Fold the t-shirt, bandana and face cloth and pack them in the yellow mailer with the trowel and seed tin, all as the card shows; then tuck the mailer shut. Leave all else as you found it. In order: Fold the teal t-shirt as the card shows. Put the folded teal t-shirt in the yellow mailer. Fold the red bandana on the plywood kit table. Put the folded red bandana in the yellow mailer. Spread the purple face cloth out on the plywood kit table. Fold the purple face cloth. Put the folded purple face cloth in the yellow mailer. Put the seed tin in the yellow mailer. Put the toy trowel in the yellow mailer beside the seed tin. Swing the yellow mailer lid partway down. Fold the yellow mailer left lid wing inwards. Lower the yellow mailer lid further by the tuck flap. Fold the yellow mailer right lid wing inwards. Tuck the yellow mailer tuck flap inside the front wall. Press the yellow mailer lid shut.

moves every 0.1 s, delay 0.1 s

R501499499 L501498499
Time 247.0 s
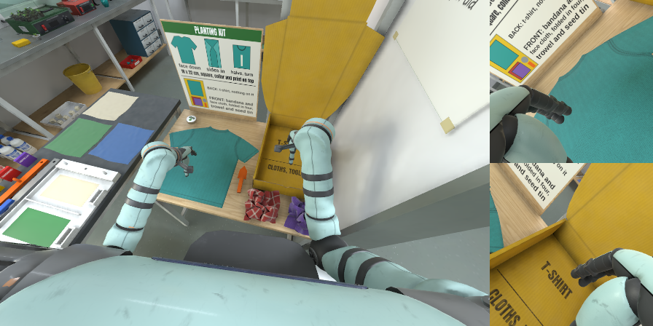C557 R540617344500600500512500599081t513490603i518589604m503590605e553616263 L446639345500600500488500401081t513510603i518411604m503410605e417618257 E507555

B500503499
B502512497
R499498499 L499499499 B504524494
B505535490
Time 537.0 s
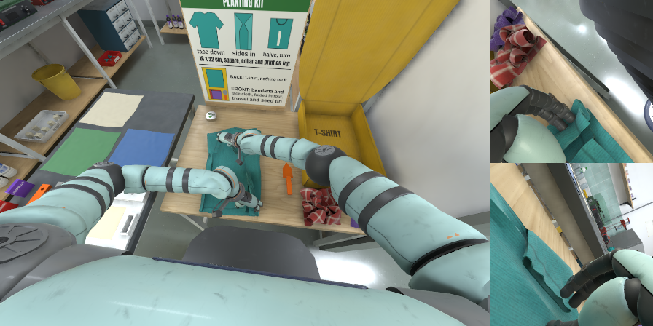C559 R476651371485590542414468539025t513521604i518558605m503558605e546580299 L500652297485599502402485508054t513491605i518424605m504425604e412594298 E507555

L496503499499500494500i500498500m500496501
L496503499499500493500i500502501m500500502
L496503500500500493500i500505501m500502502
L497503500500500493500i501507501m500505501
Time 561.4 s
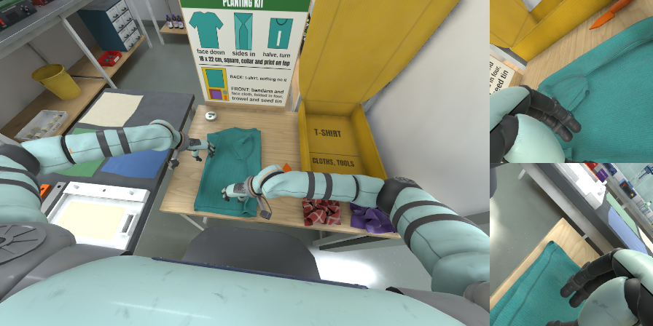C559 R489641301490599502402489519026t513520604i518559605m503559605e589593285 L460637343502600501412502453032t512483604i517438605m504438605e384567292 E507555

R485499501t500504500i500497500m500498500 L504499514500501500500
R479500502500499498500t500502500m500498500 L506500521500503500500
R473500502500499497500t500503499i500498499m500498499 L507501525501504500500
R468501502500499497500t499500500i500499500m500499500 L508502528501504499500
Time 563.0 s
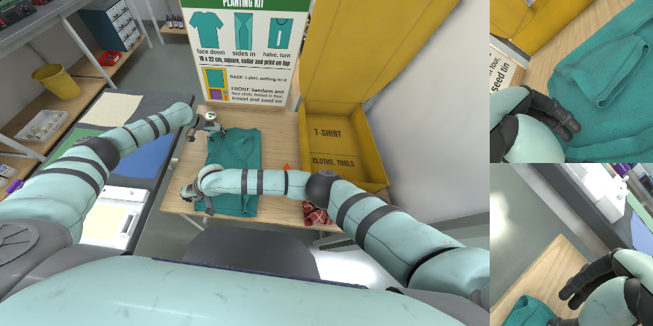C559 R453648303498600500401498515020t513523604i518555605m503556605e548594290 L468648375505600502407505464032t512483604i517438605m504438605e412581307 E507555

Rt500498500i500502500m500502500
R502500498 L501500499500501500500
R503502498 L501502499500503500500
R503503497 L502503498500505500500
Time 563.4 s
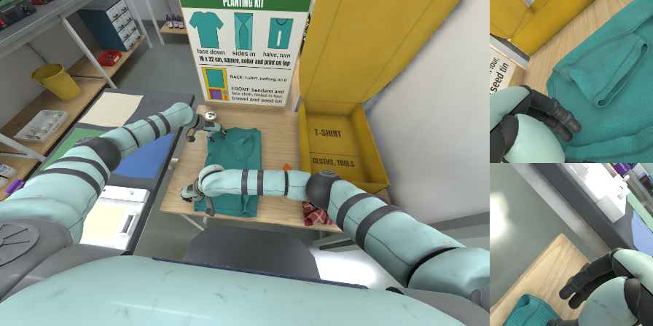C559 R453649303498600500401498515022t513522604i518557605m503557605e548594290 L468649375505600502407505465032t512483604i517438605m504438605e412581307 E507555

R504504497 L502504498500505500500
R505505497 L502504498500505500500
R504505497 L503504498500506500500
R503504498 L502503499500505500500
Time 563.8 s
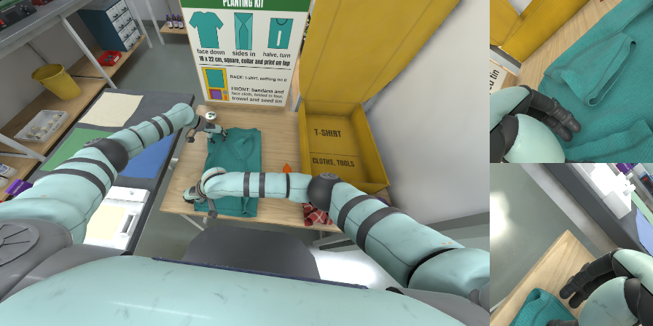C559 R454652302498600500401498515024t513521604i518557605m503558605e549595289 L468652374505600501404505473032t512483604i517438605m504438605e416583307 E507555

R503503498 L502502499501503500500
L501500498501502500500
hold
hold
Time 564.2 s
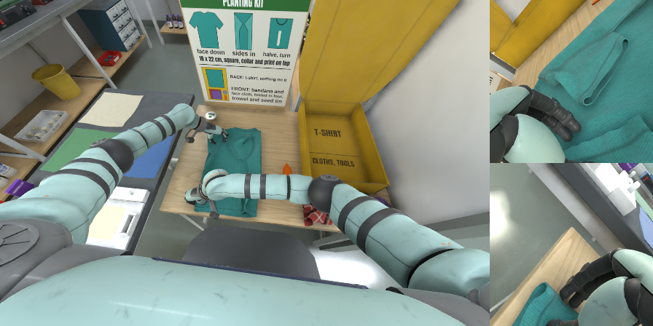C559 R455653302498600500401498515024t513521604i518557605m503558605e550596288 L469653374505600502403506478032t512483604i517438605m504438605e418584308 E507555

L501498499
Lt501500500
hold
R501498499
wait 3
R501499499
L501499499
R501499499 L501500499
R501499499 L501500498
R501500499 L501500498
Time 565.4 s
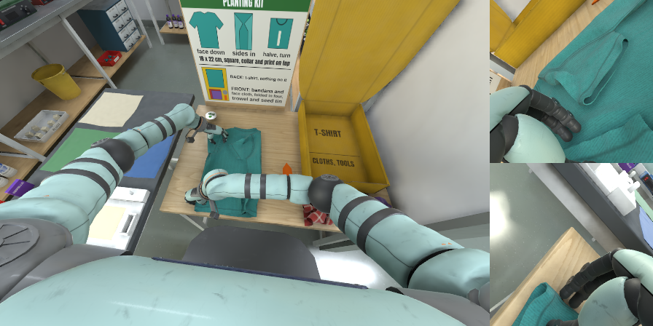C559 R455653302498600500401498515024t513521604i518557605m503558605e550596288 L469653375505600502403506477032t513483604i517438605m504438605e419584308 E507555

hold
hold
hold
R501499499t500504501i500495500m500495500 Lt500495500i500504500m500504500
R502499499t500504500 L499500498
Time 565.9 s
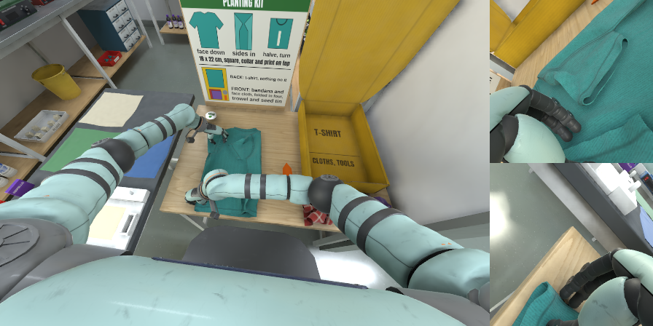C559 R455654302498600500401498515024t513522604i518557605m503558605e550596288 L469653375505600502403505477032t512483604i517438605m504438605e419584308 E507555

R503500499t500505500i500494500m500495500 L498500498i500504500m500504500
R504500499t500506500i500494500m500494500 L498500498t500496500i500504500m500504500
R504500499i500494500m500494500 L498500498t500496500i500504500m500504500
R503500499t500505500i500494500m500494500 L498500498t501496500i500504500m500504500
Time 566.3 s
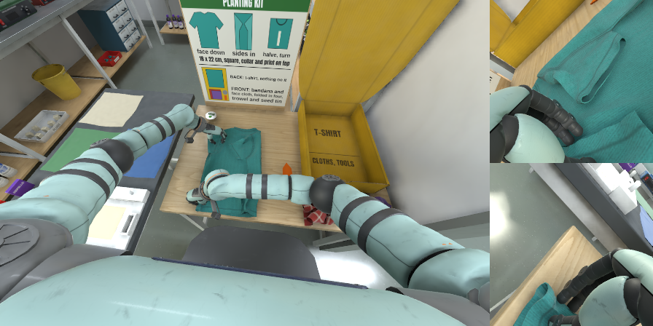C559 R456654302498600500401498515011t513527605i518550606m503551606e551596289 L468653374505600502403505478022t512478604i517444605m504444605e418584308 E507555

R503500499t500505500i500494500m500494500 L498500498t501496500i500504500m500505500
R504501499t500506499i500493499m500494499 L498500498t501496500i500504500m500505500
R504501499t500506499i500493498m500493499 L498500498t500496500i500504500m500505500
R504500499t500506500i500494498m500493499 L497500498t500496500i500504500m500505500
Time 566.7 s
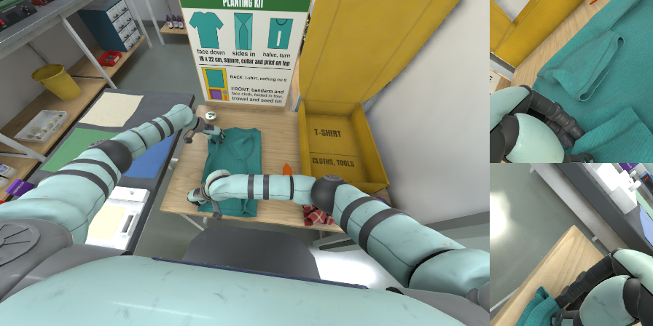C559 R457654301498600500401498515001t512531605i518544606m503545606e552597289 L467653374505600502403505478012t512474604i517449605m504449605e417584308 E507555

Rt501501499m501495499 L497500498t500496500i500504500m500505500
R503501500t501508498i499494498 L498500498t500497500i500504500m500505500
Rt502514495i498490496m501494497 L498500498t500497500i500505500m500505500
Rt502518494i498488495m500493496 Lt500497500i500505500m500505500
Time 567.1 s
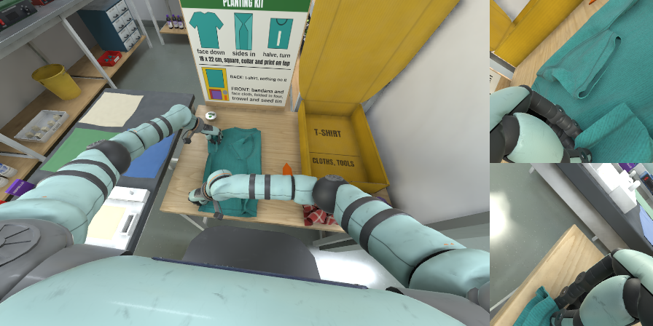C559 R458654301498600500401498515000t512530605i518543606m503542606e553597289 L466653374505600502403506478003t512469604i517453605m504455606e416584307 E507555

R501500499 L500501499t500497501i500505500m500506500
Lt500496500i500506499m500506499
Rm502494497 Lt500499500i500507498
Lt501492498m500505497
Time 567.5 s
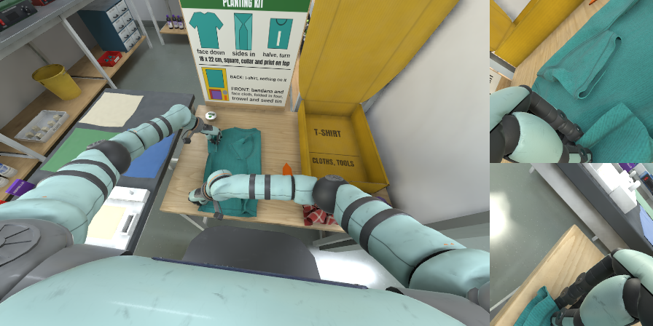C559 R458654302498600500401498515000t512531605i518543606m502542606e553597289 L466653374505600502403506478000t512469605i518456606m503457607e416584308 E507555

Lt501486495i499509496m501507496
Lt502482493i498512495m501508495
Lt501483494i498512495m501508496
L500499498
R501499499 L500496498
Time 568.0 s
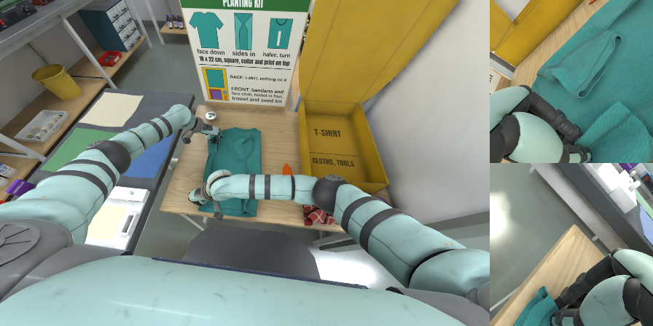C559 R458654301498600500401498515000t512531605i518543606m504542606e553597289 L465653374505600502403506478000t513468605i517456606m504458606e416584307 E507555

R501498499 L501492498501500500500
R501497499 L501488498
R502495499 L502486498502500499500
R502494499 L503485498
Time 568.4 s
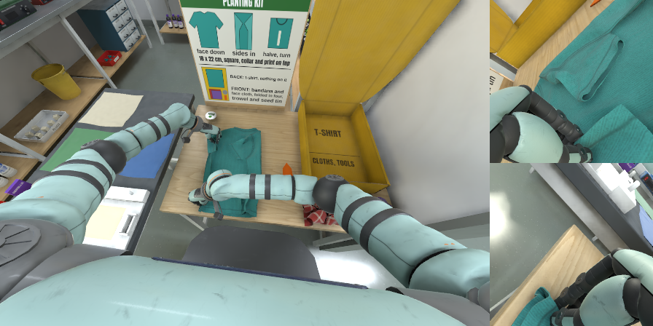C559 R458653301498600500401498515000t512531605i518543606m504542606e553597288 L466651373505600503403506478000t513468605i517456606m505458607e414583306 E507555

R502494499 L504484498502501500500
R503494499 L505484498502501500500
R504494499 L505484498502500499500
R503494499 L506485497503501499500
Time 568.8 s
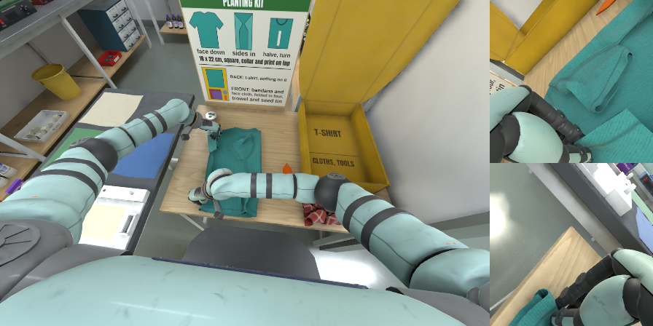C559 R459651301498600500401498515000t512531605i518543606m504542606e554596289 L467644373506600506403507479000t513468605i517456606m505458607e410581306 E507555

R504493498 L509485496504502499500
R506492498 L512484496504503498500
R508493498 L516486496505504498500
R510494498 L520488495505504498500
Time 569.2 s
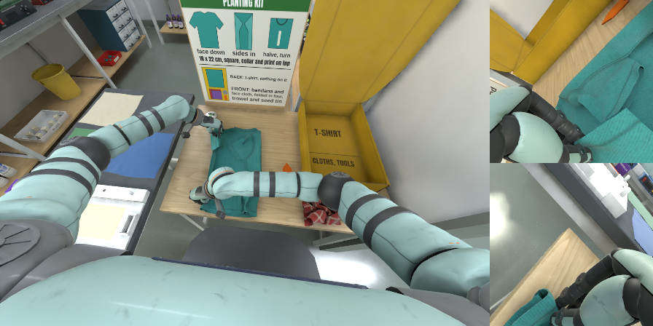C559 R460648301498600500401498515000t512531605i518542606m504542606e557595290 L471638372508599511402510482000t513468605i517456606m505458607e407579306 E507555

R510495497 L521492495505504498500
R511497498500500499500 L521497495505505498500
R511499498 L521501495504505498500
R510501498500500499500 L521505495504505498500
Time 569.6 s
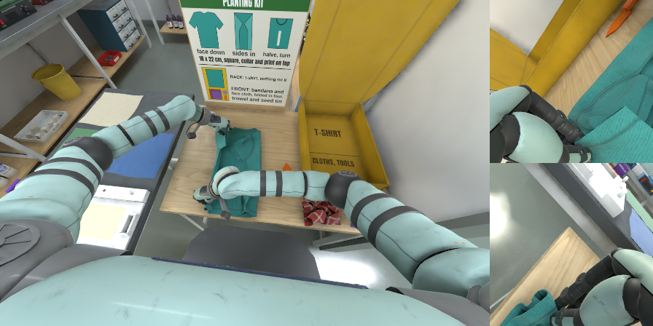C559 R464647301498600500401498515000t512531605i518542606m504542606e561595290 L479635371512598518402514489000t513468605i517456606m505458607e409580306 E507555

R510502498 L520507495504504499500e512507503
R509501498500500499500 L518508495503504499500e512506503
R508501498500500498500 L517509496503504498500
R506502498 L516510496502504498500
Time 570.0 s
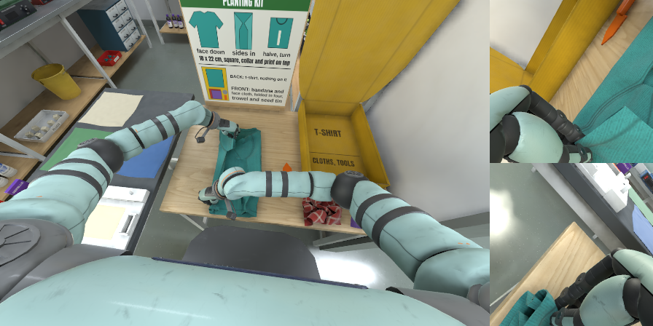C559 R468648300499600500401499515000t512531605i518542606m504542606e564595290 L487638370515596522401516496000t513468605i517456606m505458607e414583307 E507555

R505503498500500499500 L513510496502503499500
R505503499500500499500 L511511497502502499500
R504502499500500499500 L510511497501502499500
R503502499500500499500 L509511497501502500500
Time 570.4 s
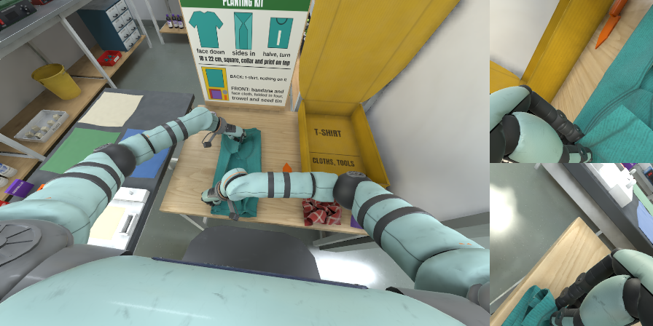C559 R471650300502600500401502515000t512531605i518542606m504542606e565595290 L494644368519595524402519502000t513468605i517456606m505458607e419587306 E507555

R503502500500500499500 L507510497501502500500
R502502500500500499500 L506508498501502499500
L504505498
L502501498
